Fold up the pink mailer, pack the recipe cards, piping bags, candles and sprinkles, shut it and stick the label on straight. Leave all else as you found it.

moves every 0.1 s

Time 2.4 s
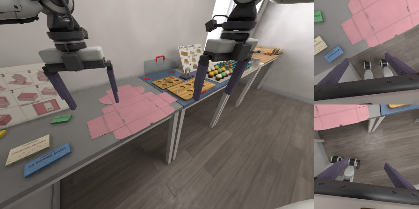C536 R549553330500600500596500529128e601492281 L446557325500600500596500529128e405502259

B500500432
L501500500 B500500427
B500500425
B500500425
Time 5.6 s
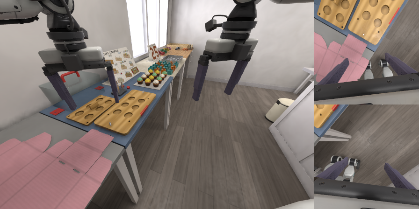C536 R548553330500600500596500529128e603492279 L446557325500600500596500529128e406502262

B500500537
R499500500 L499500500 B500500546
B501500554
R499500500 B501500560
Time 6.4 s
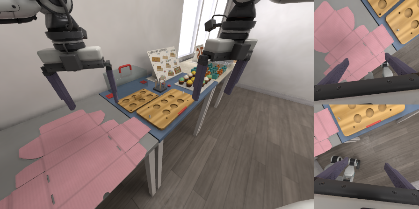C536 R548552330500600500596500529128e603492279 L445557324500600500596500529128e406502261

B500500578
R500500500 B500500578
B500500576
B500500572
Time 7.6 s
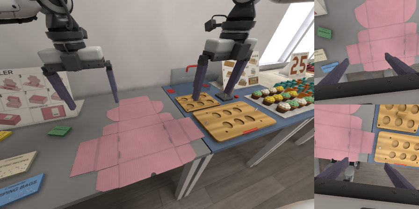C536 R548553330500600500596500529128e603492279 L445557324500600500596500529128e406502261

R502500499 L501500501
hold
hold
R499500500
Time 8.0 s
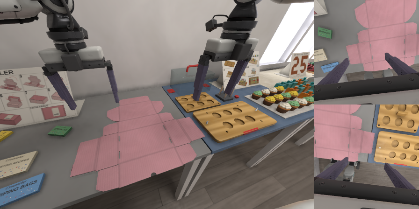C536 R549553330500600500596500529128e603492279 L446557325500600500596500529128e406502262

hold
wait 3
R501500500
R504500500500501500500
R507499501501503500500
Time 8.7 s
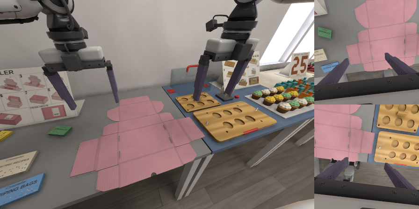C536 R549553330500600500596500529128e603492278 L446557325500600500596500529128e406502262

R510499501501504500500e505500493
R513499501501504501500e507500491
R515499501501505501500e509501490
R518500501502506501500e510502489
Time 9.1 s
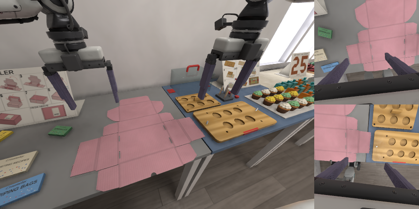C536 R555552331499600502598501522128e607492275 L446557325500600500596500529128e406502262

R520501500502507501500e511503487
R521501499501507501500e512504486
R523502498501507502500e513506485
R524504498501508503500e515508484
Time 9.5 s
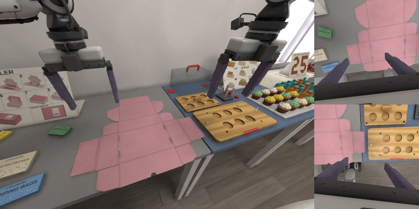C536 R564553330496600505599503511128e612495268 L446557325500600500596500529128e406502262

R524505497501509503500e515509484
R524507496500509503500e515511484
R522510495500509504500e515513484
R520512494500508505500e516516484
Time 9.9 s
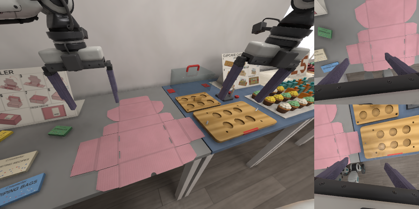C536 R574556328491599507600509497128e620500261 L446557325500600500596500529128e406502262

R518514494499507505500e516518485
R515517493499507506500e515521487
R510519493498507507500e514522488
R505521493498505507500e512523491
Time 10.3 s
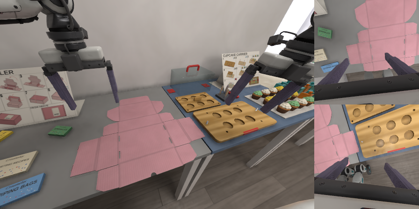C536 R581563325481598507597520486128e627510255 L446557325500600500596500529128e406502262

R501522493498504507500e511525494
R496523494498503507500e510526497
R490523494497501507500e509528501
R485523494497500507500e507529505
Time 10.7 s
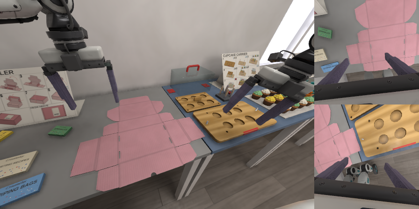C536 R579573323470595505594530482128e631522253 L446557325500600500596500529128e406502262

R481522495497498507500e505528507
R477521496497497507500e503526510
R473519496497496506500e501525514
R470517495498494505500e499522517
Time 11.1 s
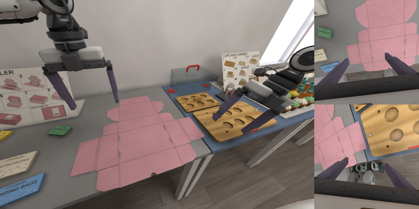C536 R569583321460592499590539484128e633533257 L446557325500600500596500529128e406502262

R468515494499493503500e498519519
R468512494499493502500e496514519
R469511493499492502500e494511520
R470510493499492501500e493510521
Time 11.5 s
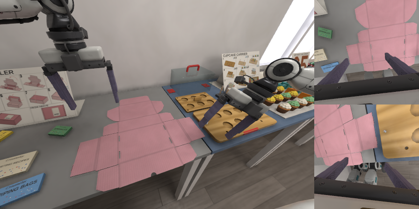C536 R555589318457590493590543494128e631540266 L446557325500600500596500529128e406502262

R471508492500491500500e492507523
R474506492501491498500e491499521 Le500498500
R477506492502491497500e491494520 Le501500500
R478505492503491496500e488492522
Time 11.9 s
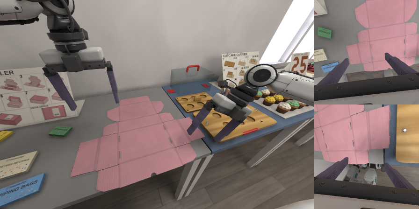C536 R545592315459591489591542503128e627542274 L446558325500600500596500529128e406502262

R480505491503491494500e488488522 Le501499500
R487505492502492494500e489487517
R492504494503493494500e491486513
R495504495503494493500e491484512
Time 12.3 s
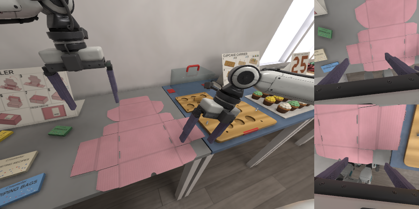C536 R537594312470595488593532518128e622536283 L446557325500600500596500529128e406501261

R498503496503495493500e491483510
R501503498503496493500e493483507
R503502499504497493500e493482505
R505502499504497493500e493483504
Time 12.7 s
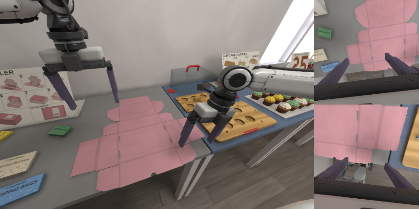C536 R537595311482598491595520526128e619528286 L446557325500600500596500529128e406501262

R506501500503498494500e494484502
R507501501503498494500e494484501
R508501501503499494500e495485500
R508500501503499495500e494487500
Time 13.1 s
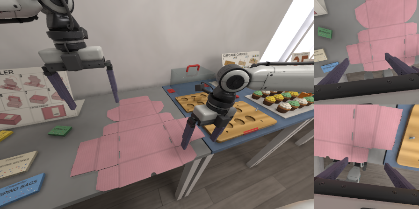C536 R541596311491600496595509529128e616521287 L446557325500600500596500529128e406501261

R507500501502499495500e496488500
R507500501502500496500e496489499
R506500501502500497500e497491498
R505499501501500497500e498493499
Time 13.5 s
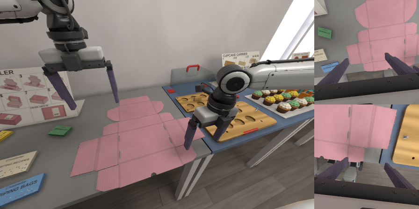C536 R544596311498600499595503530128e615516286 L446557325500600500596500529128e406501262

R504499501501500498500e497496500
Re499497499
R501500500500500499500
hold
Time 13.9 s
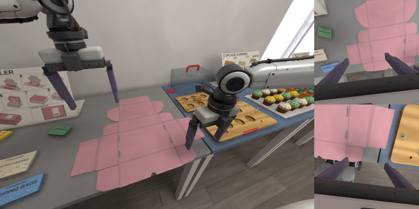C536 R545596311500600500595500530128e614515286 L446557325500600500596500529128e406501262

hold
R500520500501500500460e503516506 L498519482500500500460
R501536500501500500460e504528510 L496537465500500500460
R500526500500500500460e502520507 L495544459500500500460
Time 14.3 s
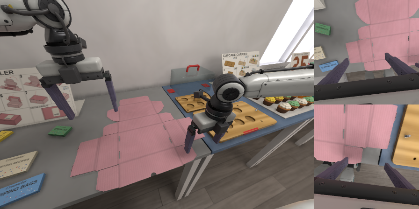C536 R545604311500600500595500530128e615521289 L445565317499600500596500529120e399503257

Re501507502 L496544458500500500460
R500500500500500501460 L496543458499499499460
R500500500500500500460 L495543458499499499460
R500500500500500500460 L495544459499500500460
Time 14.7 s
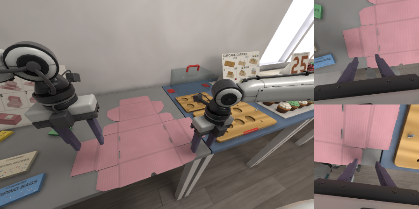C536 R545606312500600500595500530052e615523289 L442585299500600501595500530050e386508249

R500500500500500500460 L495543459499500500460
R500500500500500500467 L496543459499500500469
L496540462
L498524476
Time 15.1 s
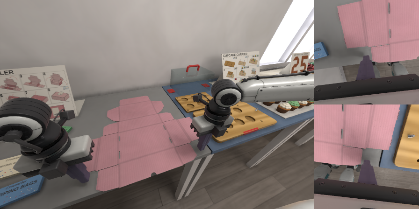C536 R545606312500600500595500530000e615523289 L440604281500600500596500529000e379516243

L499507492
hold
hold
hold
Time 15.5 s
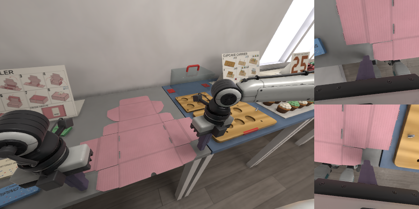C536 R545606312500600500595500530000e615523289 L440606279500600500596500530000e378517242

hold
R500513501 L504513501e504501508
R500525501e500517506 L508525501500499500500
R500521501e501519505 L506521501
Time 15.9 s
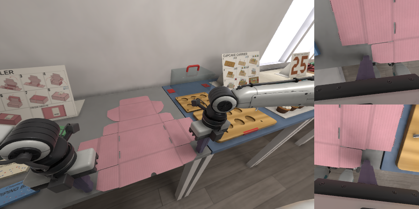C536 R545612312500600500595500530000e615526291 L442612279499600500595501530000e380518246

R500511500e501511502 L503511501
R500503500500500500510 L500500500
R500502501500500500505
R500500500
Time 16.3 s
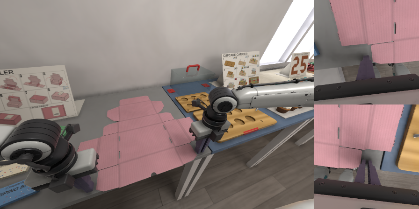C536 R545612312500600500595500530010e615526291 L442612279500600500595501530000e380519246

hold
hold
R498499505499500500500 L499499505
R495499510e494501507 L499499510
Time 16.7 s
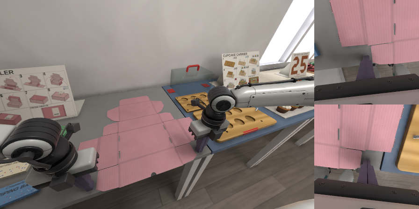C536 R544611313500600499595500530000e614526291 L442611281500600500595500530000e380519246

R496501508e495505506 L499500509
R499503502e500507502 L500502503
R500503500 L501503500
R500504500 L501504500
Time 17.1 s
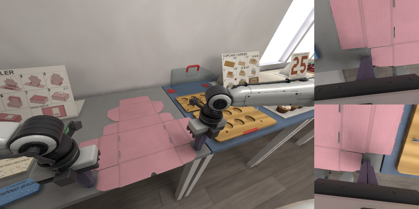C536 R543612315500600500595500530000e613528293 L442612283499600500595500530000e380519248

hold
hold
R496502498 L505502501
R492501497 L509501502
R491500497 L510500503
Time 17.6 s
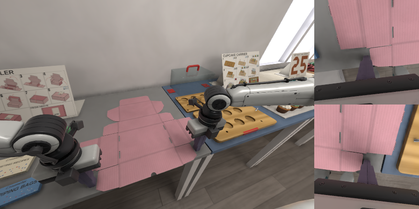C536 R542612314500600500595500530000e612528294 L443612283499600500595501530000e382519249

R493500497 L508500503
R494500498 L507500503
R494500498
R494498498 L507498503
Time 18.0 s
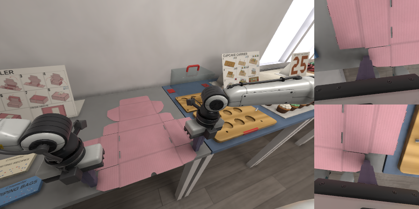C536 R541612314502600500595498530000e611527295 L444612283497600499595503531000e383518251

R493496498 L505496503
R483495499 L496495504
R473496501 L486496506
R468498502 L481498506
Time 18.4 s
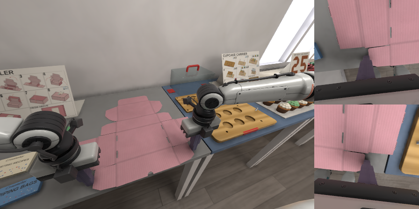C536 R537610314503600500595498530000e606525299 L440610284497600499595503530000e380519247

R468499502 L480498506
R468498502e475492514 L481498507e487503481
R469497502 L482498507e490502483
R478494500 L492494505e494500489
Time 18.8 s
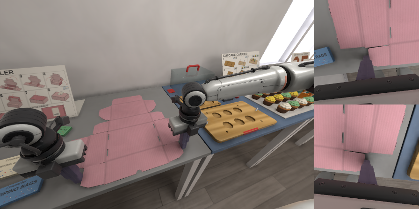C536 R526610316503600500595497530000e596522305 L429610285498600499595502530000e376520240

R486490498 L503490504e498496495
R490486498 L509485504
R487483497 L512483504
R483481496 L515482505
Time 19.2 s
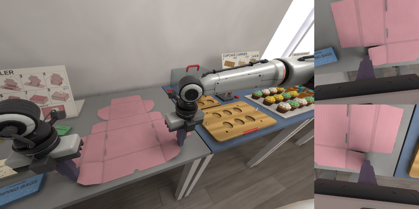C536 R523605316503600500595498530000e594519306 L429605286497600499595503531000e376518239

R480482495 L519482507
R475484493499499504500 L524484509501500496500
R471488492499499506500 L528487510502500494500
R467494491498500510500 L531493511503500490500
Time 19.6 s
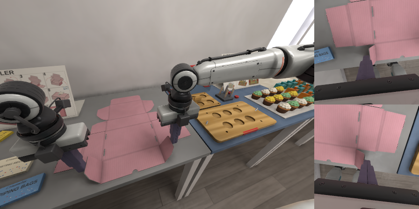C536 R514596313499600499595501530000e588516307 L438596289501600500595499530000e380514243

R466497489496500514500e499504502 L532496511504500487500e499504501
R466504488495500516500e502509502 L533503511506500485500e496508500
R468512489495500516500 L533511511506500484500e494514500
R471521491495500515500 L528519509505500485500
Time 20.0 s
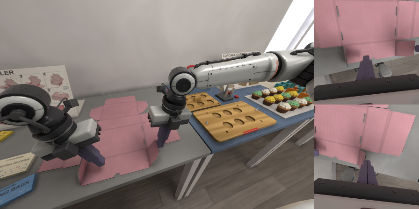C536 R499597308478597492593523529000e588520308 L453597294522597507593477530000e379518245

R477524493496500513500 L522523507504500486500
R485523494497500509500 L516522505503500491500
R490519497499500505500 L509519503502500496500
R495511499 L505512501
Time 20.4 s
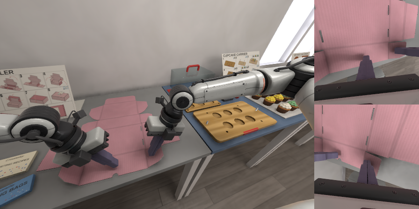C536 R492607306465593488589537528000e589528310 L460607296535593511589463528000e377525246

R500501500501500499500 L500501500500500500500
R509483503502500494500 L491483498498500506500
R517467506504500488500e493472496 L482467495496500513500
R524464508505500484500e490468495 L475463489494500518500
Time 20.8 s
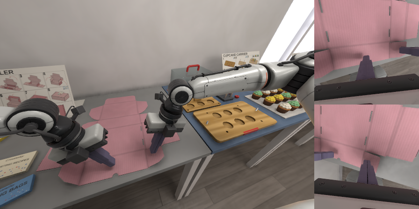C536 R495600307473596491591528529000e587522310 L457600295527596508592472529000e379520246

R525471511504500484500e491473495 L473467486493498519500
R508482518502500492500 L487481486494486513500
R488493525500500501500 L504495487496473506500e513480504
R475502526498500507500 L515504486497467502500e514483506
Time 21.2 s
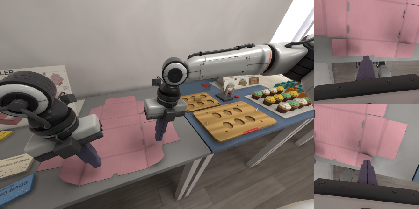C536 R499592315484599495594516530000e583516309 L451592289507600503586492550000e385509247

R469507525497500510500 L520507486498466501500e517485509
R466510523497500511500 L521509488498466501500e519486512
R464512521497500511500 L520511491498466501500e521488514
R463514517497500512500 L519515494498466501500e523491517
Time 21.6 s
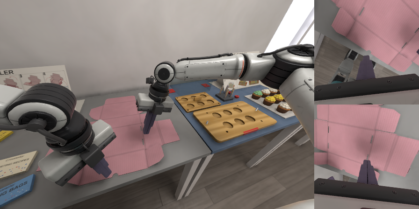C536 R486595324472595490591530529000e577523314 L459595284504600503556495583000e394503252

R463516514497500512500 L518517498498466500500e524493517
R463517514497501512500 L518518500498465500500
R462517513497501512500 L518519501498465500500
R463517513497500511500 L519520501498466501500
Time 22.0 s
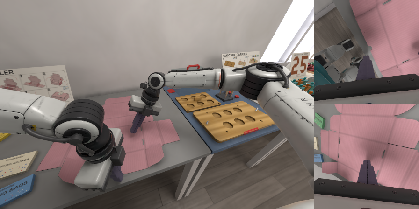C536 R468603331454587484584548526000e569534317 L468604283501600501500499600000e405500260

R466515513498500511500 L517518501499469501500
R479510508499501507500 L510511500500481500500
L504504500500493499500
L500500499
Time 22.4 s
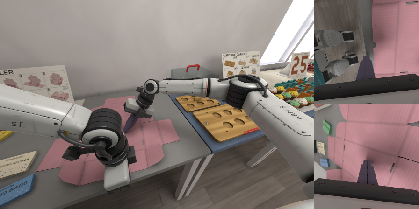C536 R458607335446582482579557524000e564541318 L473609283500600500470500595000e413501265

hold
R500497500 L498499501500501499500
R503483500500500499500e502486499 L487493506502502494500e474500485
R509470498501500497500 L475488512504502488500e449506470
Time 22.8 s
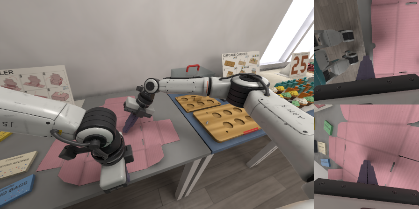C536 R459604334446582482579557524000e564539318 L471607284504600501471500596000e407501262

R522476494502500496500 L467491517505503484500e437519462
R535490491501500496500 L464498520504503483500
R541497491500500496500 L464502521504503484500
R542500491500499496500 L466503519505503486500
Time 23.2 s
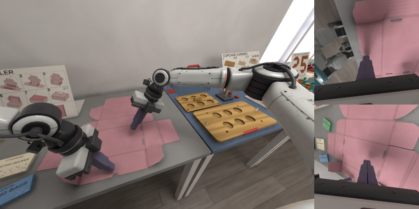C536 R472597331451586485582551525000e576532315 L456605293529595507475501597000e381513245

R542501490501499497500 L478508511503502491500
R542501490501499497500 L493512504
R542501490500500496500e531494486 L501511501
R542501490500500496500 L500508500
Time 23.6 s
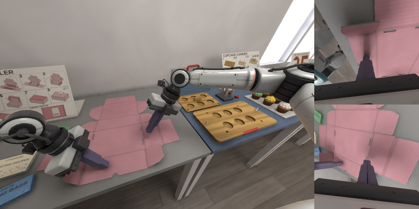C536 R491598327455588486584547526000e591531310 L450609296537592508477501597000e375520240

R541500489501499496500 L499505500
R542501490501499496500 L500504500
R541501491501500496500 L503504500500499501500
R541501490500500496500 L507504501
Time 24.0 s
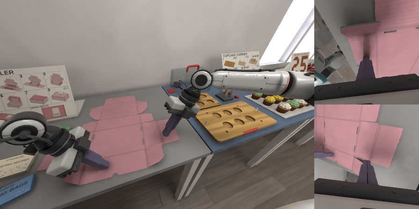C536 R509598322460591488586542527000e606532301 L450610296537593509476500597000e376520241

R541504490500500496500 L514504503500498500500
R537510492500500496500 L518504504e512493516
R524524495500499497500 L520504504499498500500e512494517
R511534498 L520504504499497500500e511497516
